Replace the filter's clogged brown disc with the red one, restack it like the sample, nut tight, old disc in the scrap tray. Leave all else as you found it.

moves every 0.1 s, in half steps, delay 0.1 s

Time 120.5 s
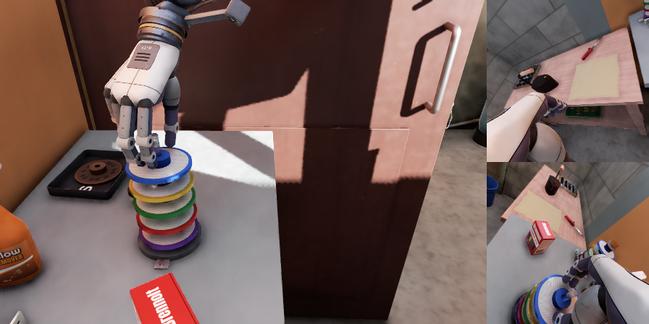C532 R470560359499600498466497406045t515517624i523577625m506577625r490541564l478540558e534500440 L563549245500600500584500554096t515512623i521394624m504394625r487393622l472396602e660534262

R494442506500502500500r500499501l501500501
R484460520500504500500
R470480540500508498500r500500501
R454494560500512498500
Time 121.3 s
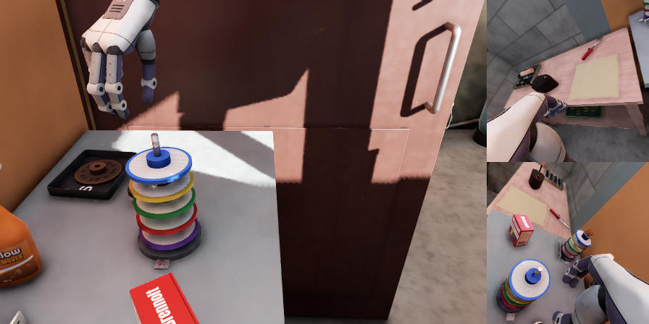C532 R458550374499600498455498411045t515517624i523577625m506577625r490540566l479539560e533492445 L563549245500600500584500554096t515512623i521394624m504394625r487393622l472396602e660534262

R472596538502522500500
R486608518502522502500
R494612506502520502500
R500612500500518502500
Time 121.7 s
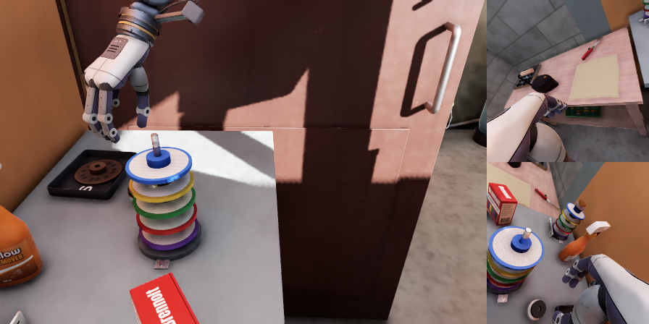C532 R451568383499600498441498419045t515517624i523577625m506577625r490540566l479539560e534500441 L563549245500600500584500554096t515512623i521394624m504394625r487393622l472396602e660534262

R500596498500514500500
R502574498502512500500
R500544500502508502500
hold
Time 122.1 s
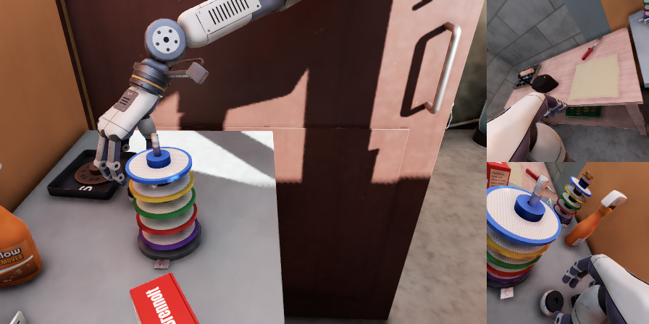C532 R451587383499600498433498426045t515517624i523577625m506577625r490540566l479539560e536510433 L563549245500600500584500554096t515512623i521394624m504394625r487393622l472396602e660534262

R500506502
hold
hold
R500508500
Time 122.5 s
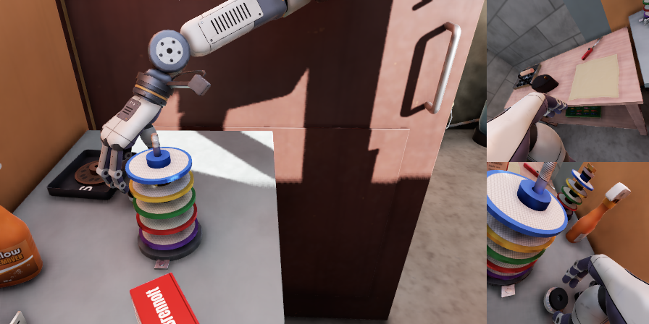C532 R451590383498600499432498427045t515517624i523577625m506577625r490540566l479539560e536511432 L564549245500600500584500554096t515512623i521394624m504394625r487393622l472396602e660534262

R502518500
R502524500
R500520500500498500500t500506500i500494500m500495500
R500512500t501504500i500498500m500499500
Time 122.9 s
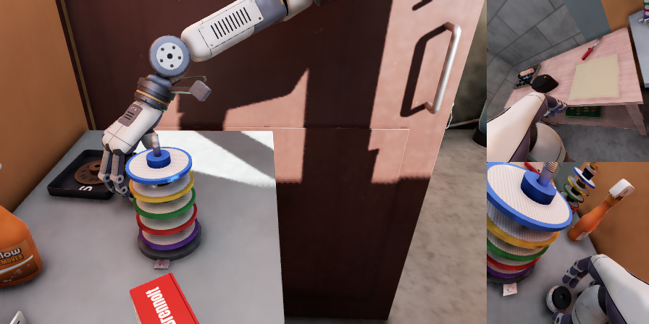C532 R452592383498600499432498427045t515517624i523577625m506577625r490540566l479539560e537512430 L563549245500600500584500554096t515512623i521394624m504394625r487393622l472396602e660534262

R500506500500500500500t502519496i500491498m500492498r500500498l500500498
R500502500500502500500t500504500i500495500m500496500r500499500l500499500
Rt500502500r500500501l500500501
Rt500505499i500498500m500497500r500500501l500500501
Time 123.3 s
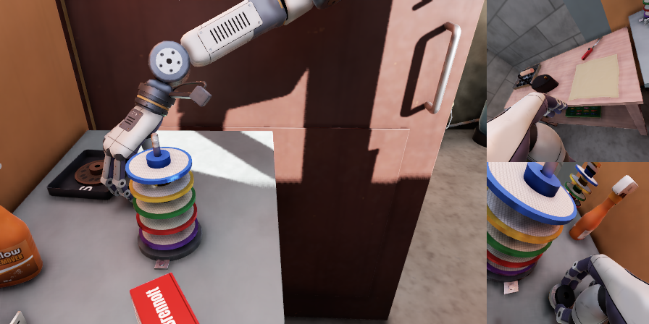C532 R452595383498600498432498426030t516527623i523571625m506572624r490540565l479539559e536513429 L563549245500600500584500554096t515512623i521394624m504394625r487393622l472396602e660534262

Rt502526491i499491497m500490496r500501498l500501498
Rt505540481i498483494m499482492r500500497l501500497
R500494500t505539482i498481494m499481492r500500497l501501497
R500484500t504538482i498479493m499478491r500500497l501501497e496486514
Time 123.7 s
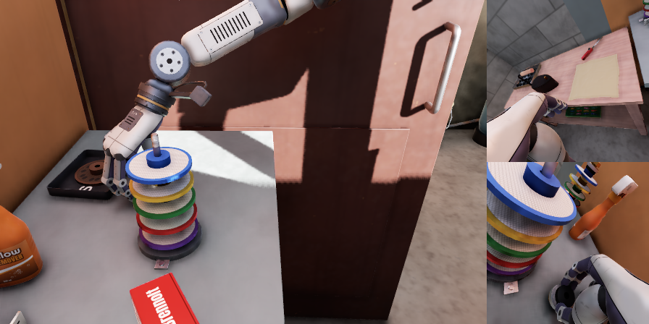C532 R452595383498600499432498427026t516529623i524569625m506571625r490541564l478539558e536513429 L564549245500600500584500554096t515512623i521394624m504394625r487393622l472396602e660534262

R500460500500496500500r500500497
R500434500500490500500t503535484i497482494m500480492r500500497l500500498
R500408500500486500500t503530488i497486496m500484495r500500497l500500498
R500392500500484500500t502523492i498490497m500488496l500500498
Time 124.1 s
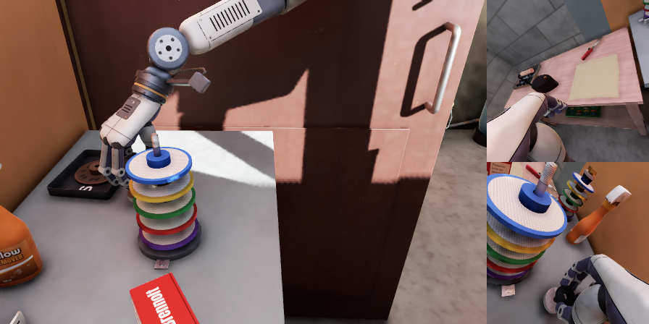C532 R452587383498600499434498425025t516529623i524568624m506570624r490540561l479540555e536509434 L563549245500600500584500554096t515512623i521394624m504394625r487393622l472396602e660534262

R502384498498482498500t501515496i499493499m500492498r500501497l500501498
R506384490498480498500i499493499l500501498
R518392474500478500500t500515496r500501498l500501498
R534404452500476500500t501516495m500491497r500501498l500501498
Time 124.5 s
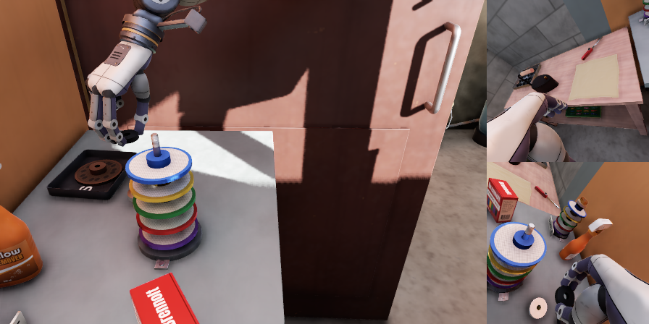C532 R452565383499600498444498417027t516528624i524569625m506570625r490541558l478541552e534498442 L564549245500600500584500554096t515512623i521394624m504394625r487393622l472396602e660534262

R553430432500476498500t501519494i499491498m500490497
R563460418500476498500t501522493i499490497m500488496r499501499
R563484418500480500500t502524492i498488497m500487496r499502500
R553496430498486500500t502525491
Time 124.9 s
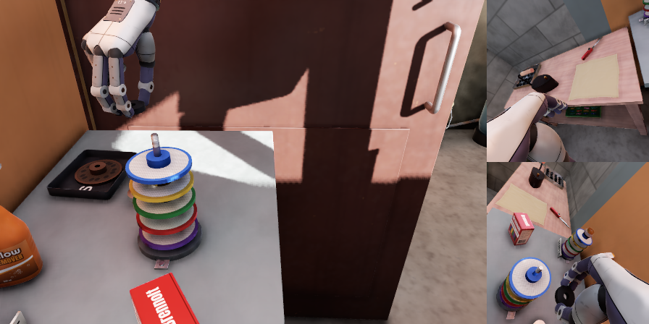C532 R462550370499600499459498409026t516528624i524568625m506570625r490542556l478542551e533493445 L564549245500600500584500554096t515512623i521394624m504394625r487393622l472396602e660534262

R536506452498490498500t502526491i498487496m499486495r500501500
R518516474
R506518490t502525491
R502512498t501524492i499489497m500487496
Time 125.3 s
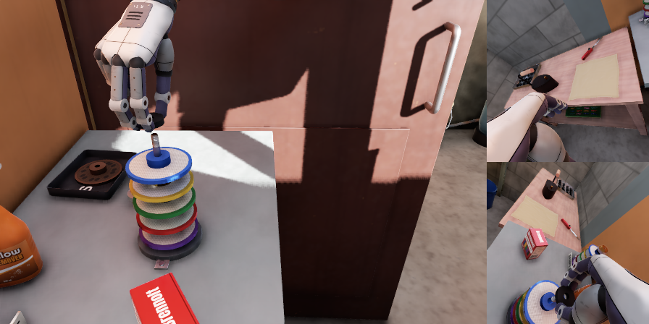C532 R469550360499600498466498406026t516528624i523568625m506570625r490543556l478542551e533496442 L564549245500600500584500554096t515512623i521394624m504394625r487393622l472396602e660534262

Rt501523492m501488496
Ri499490497
Rt501521493m500489496
R500500500t501520494i498491498
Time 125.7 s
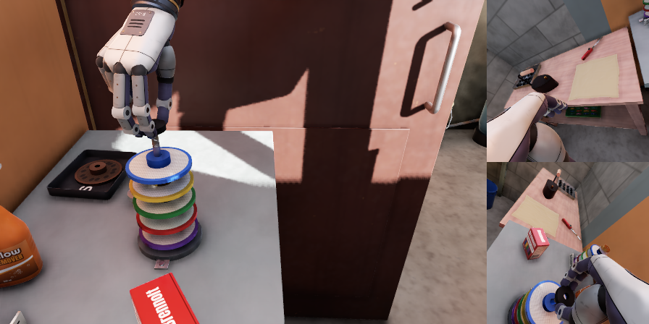C532 R470552359500600498466498406026t516528624i524568625m506570625r490543556l478542551e533496442 L563549245500600500584500554096t515512623i521394624m504394625r487393622l472396602e660534262

R502502500m499489497
R506502500
R506504500m500490497
R502504500e498494502
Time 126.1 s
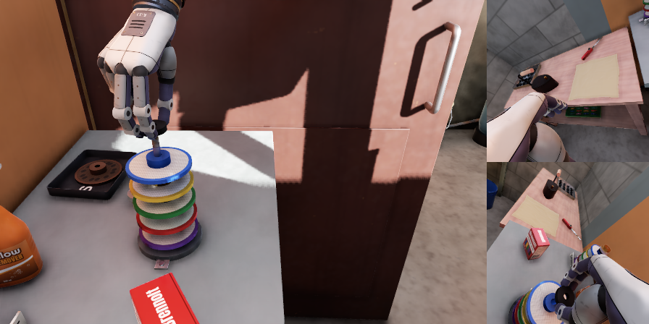C532 R470552359500600498466498406026t516528624i523568625m506570625r490543556l478542551e533496442 L563549245500600500584500554096t515512623i521394624m504394625r487393622l472396602e660534262

R500506500t501518495i499491498
R498508500
R500512500i499492498
R500514500t501517495m500491497
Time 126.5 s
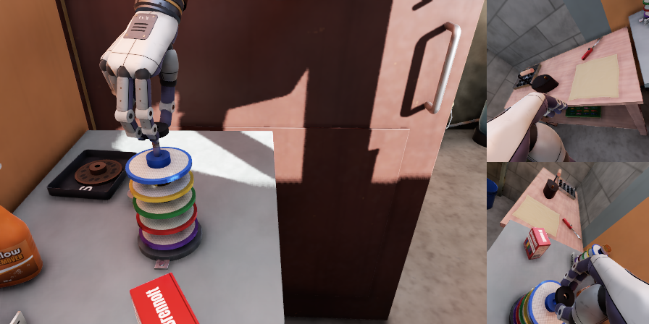C532 R471553359499600498466498406026t516528624i523568625m506570625r490543556l478542551e533496442 L563549245500600500584500554096t515512623i521394624m504394625r487393622l472396602e660534262

R500516500
R500498500t500517495
hold
hold
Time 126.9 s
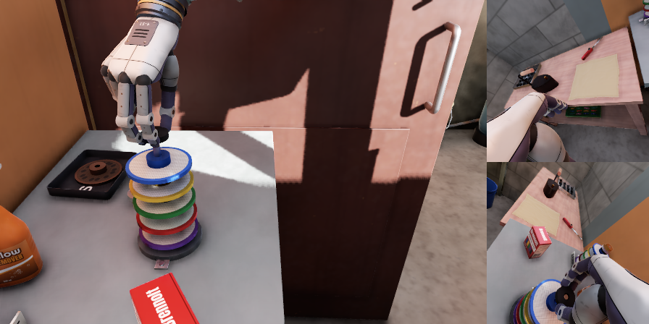C532 R471555359499600498466497406026t515528624i523568625m506570625r490543556l478542551e533497442 L564549245500600500584500554096t515512623i521394624m504394625r487393622l472396602e660534262

R502500500
hold
hold
Rt502518494
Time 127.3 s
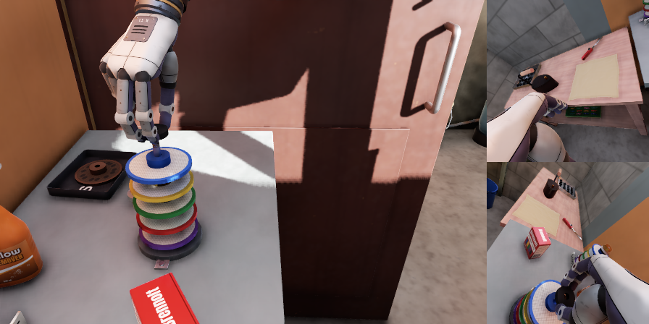C532 R471554359499600498466498406026t515528624i523568625m506570625r490543556l478542551e533496442 L564549245500600500584500554096t515512623i521394624m504394625r487393622l472396602e660534262

R498500498
R498500498
R500500498t502520494i499491498m500490497
Rt502522493i499490497m500489496
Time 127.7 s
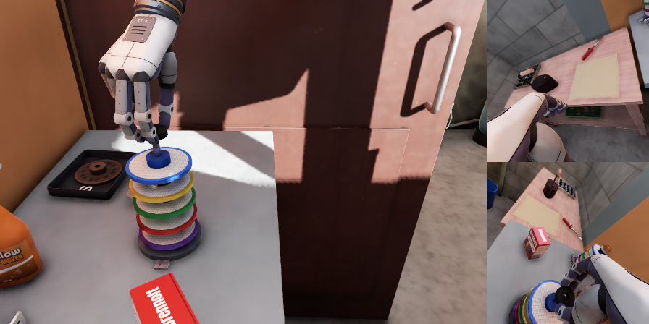C532 R470554359500600498466498406026t515528624i523568625m506570625r490543556l478542551e533496442 L563549245500600500584500554096t515512623i521394624m504394625r487393622l472396602e660534262

R502502500
hold
R502500502
R500500502
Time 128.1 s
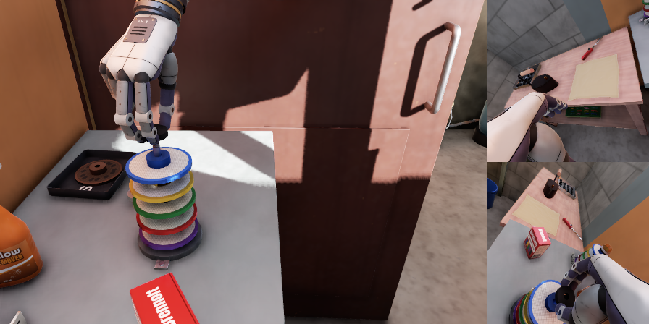C532 R470554359499600498466498406026t515528624i524567625m506570625r490543556l478542551e533496442 L563549245500600500584500554096t515512623i521394624m504394625r487393622l472396602e660534262

R498500502
R498500500
R500500498
R500504498
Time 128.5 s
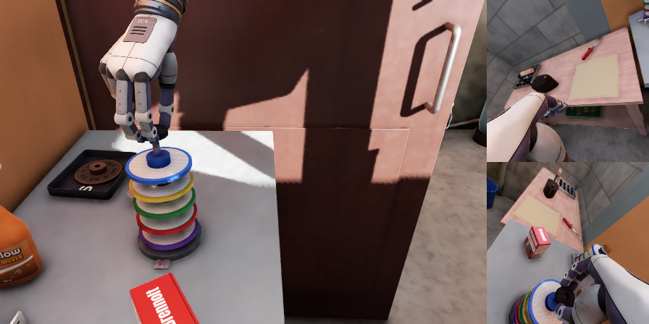C532 R470554359500600498466498406026t515528624i524567625m506570625r490543556l478542551e533496442 L564549245500600500584500554096t515512623i521394624m504394625r487393622l472396602e660534262

R500508498
R500510500
R502512500
R502514500
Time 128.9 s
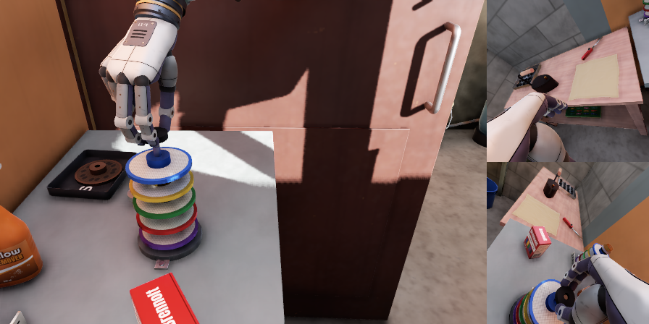C532 R470555359500600498466498406026t515528624i524567625m506570625r490543556l478542551e533497442 L563549245500600500584500554096t515512623i521394624m504394625r487393622l472396602e660534262

R500514500
R500512500
R500512500
R500512500
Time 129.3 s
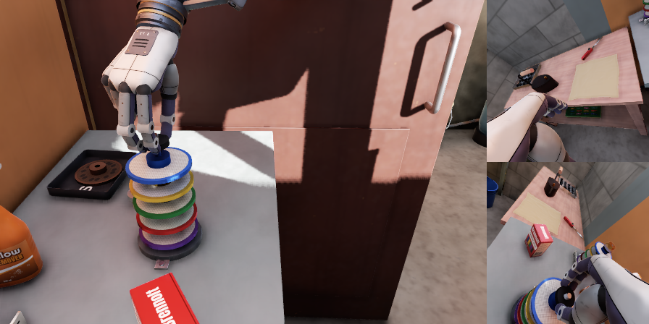C532 R470557359500600498466498406026t515528624i524567625m506570625r490543556l478542551e533498441 L563549245500600500584500554096t515512623i521394624m504394625r487393622l472396602e660534262

R500512500
R500512500
R500512500
R500512500
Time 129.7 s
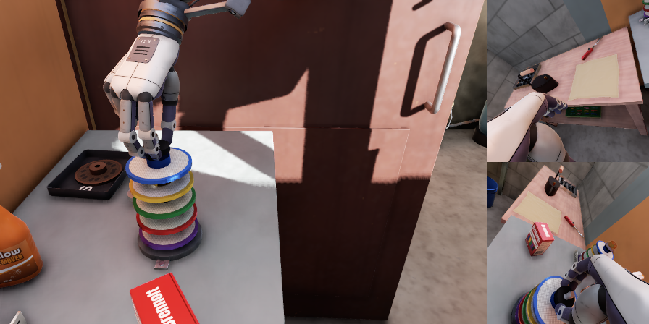C532 R470560359500600498466498406026t515528624i524567625m506570625r490543556l478542551e534499440 L563549245500600500584500554096t515512623i521394624m504394625r487393622l472396602e660534262

hold
hold
Rm500490497
R500500500500498500500t501511497i499495499m500495499
Rt500499500i500501500m500501500
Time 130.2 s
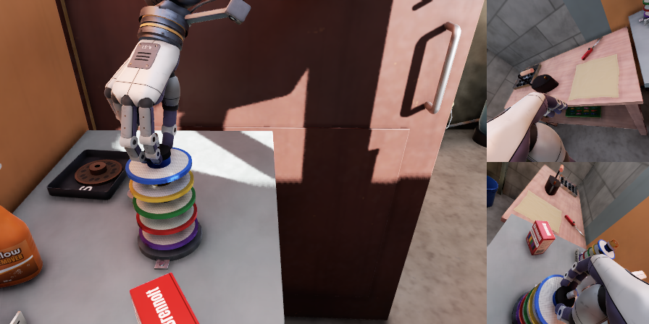C532 R470562359500600498466498406026t515528624i524567625m506570625r490543556l478542551e534500440 L564549245500600500584500554096t515512623i521394624m504394625r487393622l472396602e660534262

Rt500497500i500502500m500502500
R500496500t500496500i500504500m500504500
R500476500500502500500t500491500i500508500m500508500r500498502l500499502
R500452500t500491500r500498504l500499503
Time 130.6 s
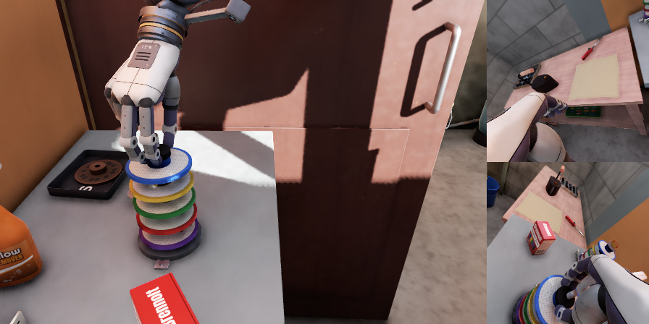C532 R471561359500600498467498406031t515525624i524570625m506572625r490543556l478542551e534500440 L563549245500600500584500554096t515512623i521394624m504394625r487393622l472396602e660534262

R498440502t500494500m500503500r500498507l501498506
R496442504t500494500i500505500m500503500l501499503
R486458518500504500500r500500503
R474478534500508500500r500500502l500500502
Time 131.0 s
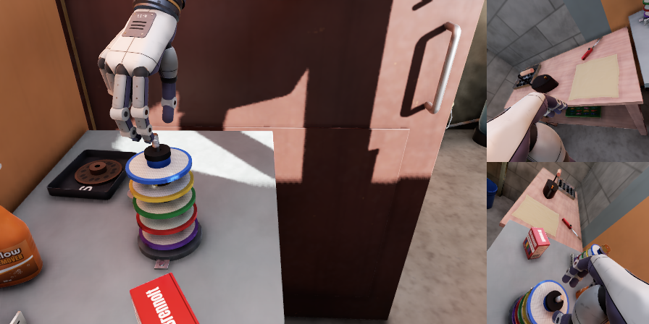C532 R470552359499600498466498406046t515517624i524577625m506578625r490541561l478540555e533495443 L564549245500600500584500554096t515512623i521394624m504394625r487393622l472396602e660534262

R456496558500512500500r500500502l500500503
R443508574500514500500
R437524582500518500500r500500502
R441546576500522500500l500500501
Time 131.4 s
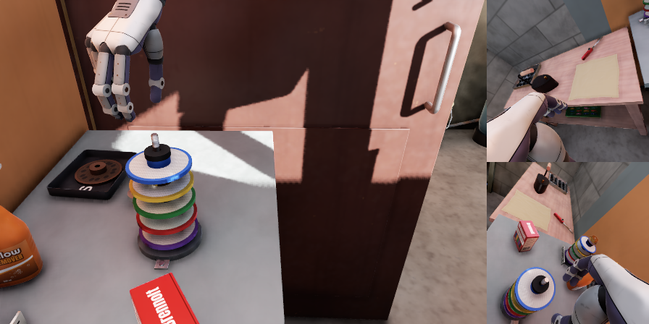C532 R464548368499600498460498408052t515513624i524580625m506581625r490541564l478540558e533492445 L564549245500600500584500554096t515512623i521394624m504394625r487393622l472396602e660534262

R454572558500524500500r500499501
R470594538502522500500
R486608520502520500500l501499501
R494612506502518502500
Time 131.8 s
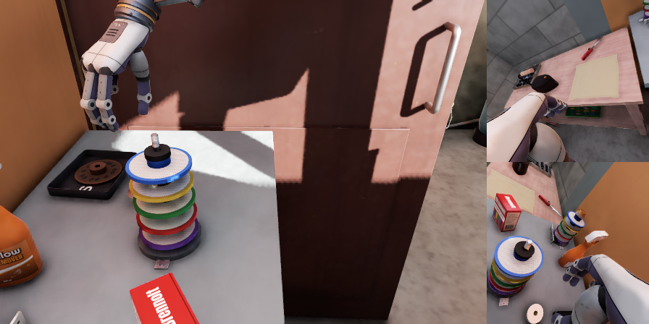C532 R453562382499600498445498416052t515513624i524580625m506581625r490540566l478540559e534497443 L564549245500600500584500554096t515512623i521394624m504394625r487393622l472396602e660534262

R500612500500518502500
R500604498500518502500
R502586500500514500500
R500560500502510500500
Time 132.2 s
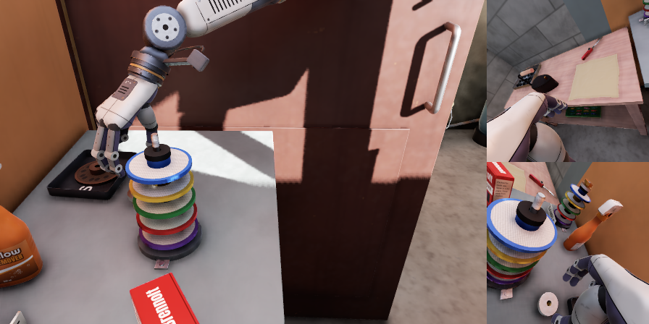C532 R452584383499600498435498424052t515513624i524580625m506581625r490540566l479539560e536508435 L563549245500600500584500554096t515512623i521394624m504394625r487393622l472396602e660534262

R500532500
hold
hold
hold
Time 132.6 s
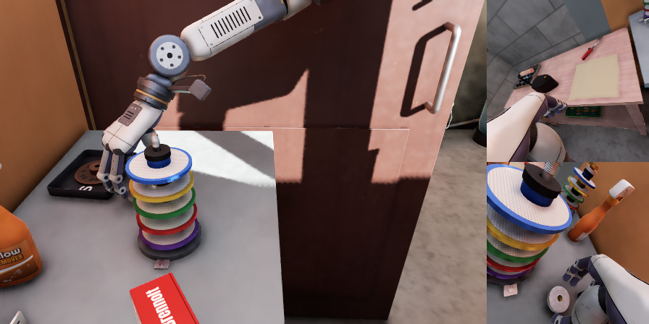C532 R452592383499600499432498427052t515513624i524580625m506581625r490540566l479539560e536512431 L563549245500600500584500554096t515512623i521394624m504394625r487393622l472396602e660534262

R502510500
R502522500
R502526500
R500522500500498502500t500506500i500494500m500494500
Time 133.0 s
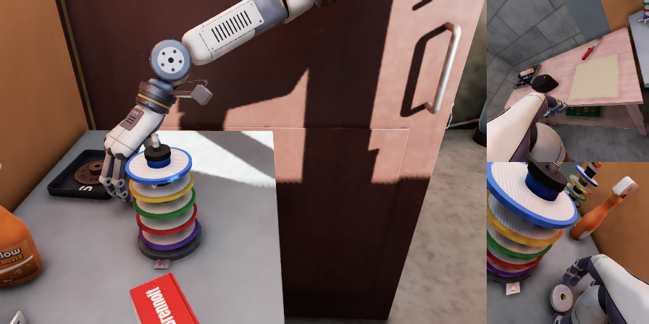C532 R452595383499600499432498427052t515513624i524580625m506581625r490540566l479539560e537513429 L564549245500600500584500554096t515512623i521394624m504394625r487393622l472396602e660534262

Rt500504500i500498500m500498500
R500504500500500500500t501519497i499491499m500491498r500501498l500500498
Rt500504500i500495500m500495500r500501500l500500499
Rt500503500l500500501
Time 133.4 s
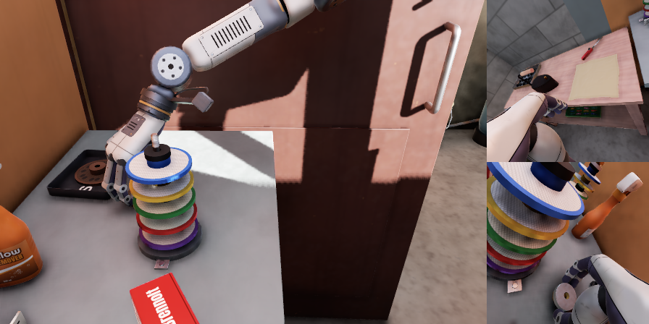C532 R452597383498600499432498426037t516523623i523575625m506575624r490540565l479539559e537514428 L563549245500600500584500554096t515512623i521394624m504394625r487393622l472396602e660534262

Rt500506500i500497500m500497500l500500501
Rt502527493i499489498m500490497r500500498l500501498
Rt504542483i498481495m500482493r500500497l501500497
Rt504539483m500481492l501500497
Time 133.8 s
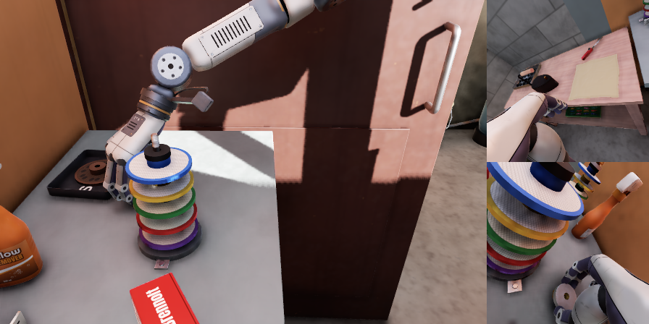C532 R452597383499600499432498426033t516525624i524572625m506574625r490541565l478540558e537514428 L564549245500600500584500554096t515512623i521394624m504394625r487393622l472396602e660534262

R500496500t503535486i497481495m500479493r500500497l501501498
R500488500t502530489i497483496m499481494r500500497l501500498
R500468500500498500500t501525491i498485496m499484495l500500498e496480524
R500446502500494500500t501521493i499489497m500487496r500500497l500500498e494468534
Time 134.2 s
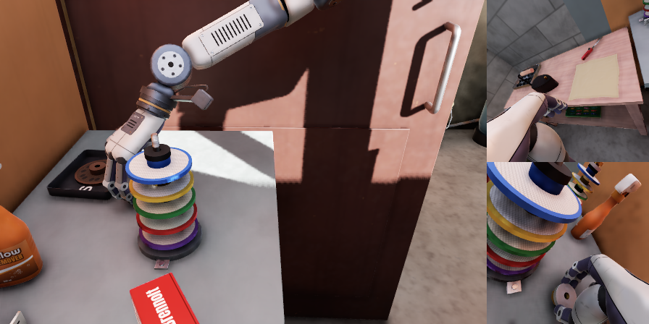C532 R452596383499600499432498427032t516526624i524572625m506573625r490541562l479540556e537513428 L563549245500600500584500554096t515512623i521394624m504394625r487393622l472396602e660534262

R500424502500490500500t500516496i499492498m501490497l500500498e494460542
R500406500498486500500t500513497i499494499m501492498r500501497l500501498e494456544
R500396498498484500500t500512497i499495499r500501497l500501498e492450544
R500392498500482500500t500512497m500493498l500501498
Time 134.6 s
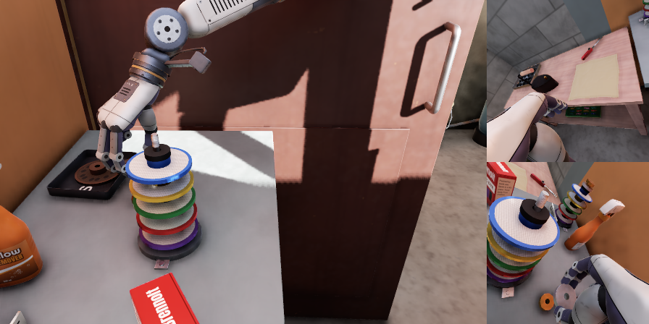C532 R452579383498600498438497421033t516524624i524571625m506573625r490541558l479540553e536506436 L563549245500600500584500554096t515512623i521394624m504394625r487393622l472396602e660534262

R504394492500482500500t500514497i499494499m500492498r500501498
R512396482500480498500t501518495i499492498m500490497l500501499
R526410464500480498500t501520494i498491498m500489496r499502499
R540428444500478500500t501521494i498490498m500488496
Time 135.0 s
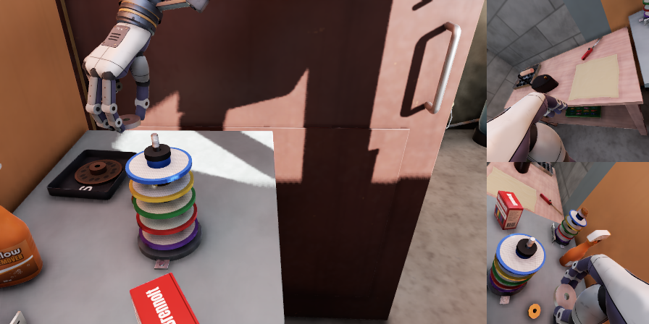C532 R454558381499600498449498414033t516524624i524571625m506573625r490542556l478541551e534496444 L563549245500600500584500554096t515512623i521394624m504394625r487393622l472396602e660534262

R553454428500480500500
R559476420500480498500t501522494
R555492426498484498500
R542500442498488500500
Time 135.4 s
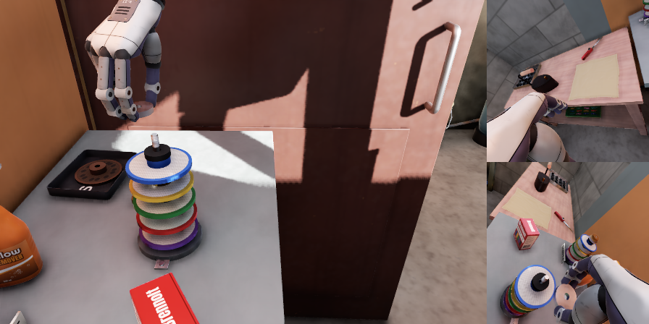C532 R465549366499600498462498408033t516524624i524571625m506573625r490543556l478542551e533493444 L564549245500600500584500554096t515512623i521394624m504394625r487393622l472396602e660534262

R528508462t501521494
R516516480500496500500
R506516492
R500510498t501520495
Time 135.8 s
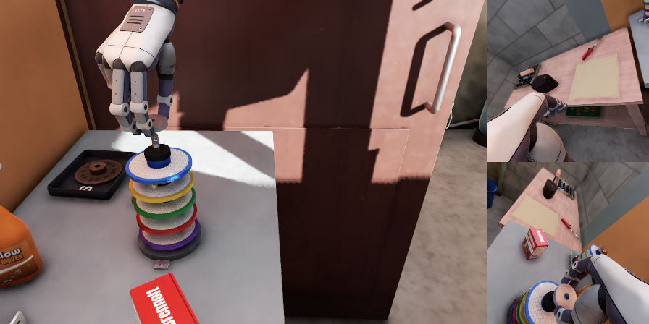C532 R470551359499600498466498406033t516524624i524571625m506573625r490543556l478542551e533495442 L563549245500600500584500554096t515512623i521394624m504394625r487393622l472396602e660534262

hold
hold
Rt501520495i499492499m500489497
Rt501519495
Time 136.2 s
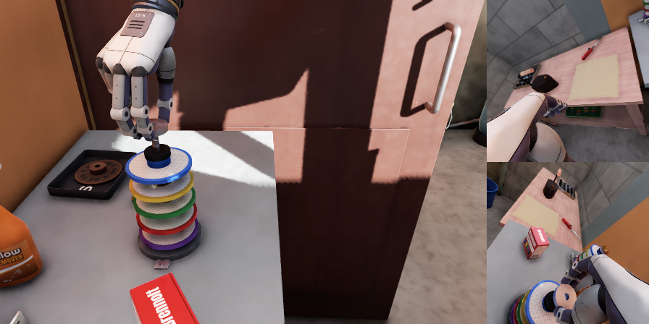C532 R470552359499600498466498406033t516524624i524571625m506573625r490543556l478542551e533496442 L563549245500600500584500554096t515512623i521394624m504394625r487393622l472396602e660534262

R502500500t501518495m500490497
R504502500t501517495i499492498
R504502500t501516496i499493498m500491497
R502504500t501515496
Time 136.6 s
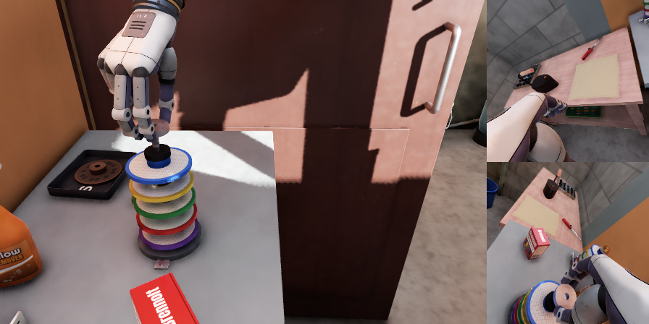C532 R470552359499600498466498406033t516524624i524571626m506573625r490543556l478542551e533496442 L563549245500600500584500554096t515512623i521394624m504394625r487393622l472396602e660534262

R500506500t501516496
R500510500t501518495m500490497
R500512500t501519495i499492499
R500512500t501520495m500489497
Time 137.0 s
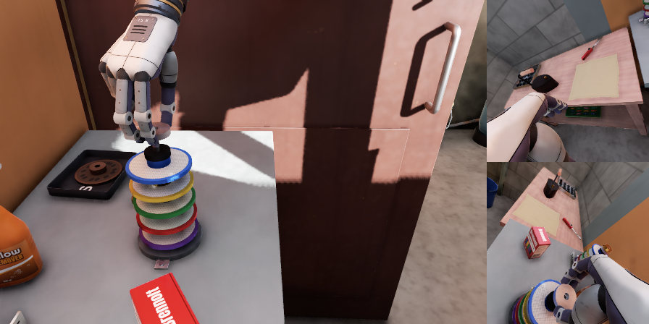C532 R470554359499600498466498406033t516524624i524571625m506573625r490543556l478542551e533497442 L563549245500600500584500554096t515512623i521394624m504394625r487393622l472396602e660534262

R500512500
R500512500t501519495i498492498
R500512500t501517495m499490497
R500512500t501516496i498493498
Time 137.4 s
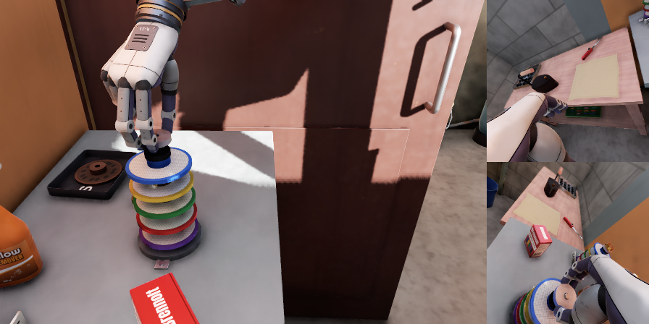C532 R470556359499600498466498406033t516525624i524571625m506573625r490543556l478542551e533498441 L563549245500600500584500554096t515512623i521394624m504394625r487393622l472396602e660534262

R500512500t501515496m500491497
R502512500t501516496
R502512500t501518495i499492498m500490497
Rt500519495i499491498
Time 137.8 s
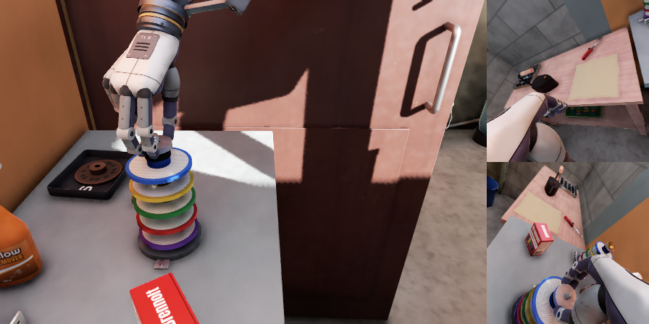C532 R470559359499600498466498406033t516524624i523572625m506573625r490543556l478542551e534499441 L563549245500600500584500554096t515512623i521394624m504394625r487393622l472396602e660534262

Rm500489497
R500500500t500520495
hold
hold
